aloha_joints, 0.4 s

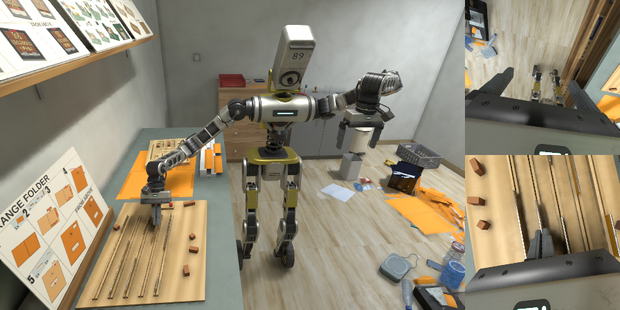R joints 3 49 21 80 -125 73 -22, 444 -568 891, 50 0 -87, 0 -100 0, 3. L joints 131 30 -110 81 -56 97 -133, 464 155 1226, 0 0 -100, 0 -100 0, 110. Torso joints 465. Base. Camera 1208 -337 1603, -87 7 -48, 8 100 2
[2.278, 0.516, -1.927, 1.412, -0.980, 1.695, -2.318, 1.00, 0.051, 0.852, 0.359, 1.405, -2.182, 1.278, -0.378, 0.02, 0.465, 0.000, 0.000, 0.000]

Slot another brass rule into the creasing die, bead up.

[2.278, 0.516, -1.927, 1.412, -0.980, 1.694, -2.318, 1.00, -0.260, 0.789, 0.731, 1.740, -2.203, 1.442, -0.200, 0.00, 0.465, 0.000, 0.000, 0.000]
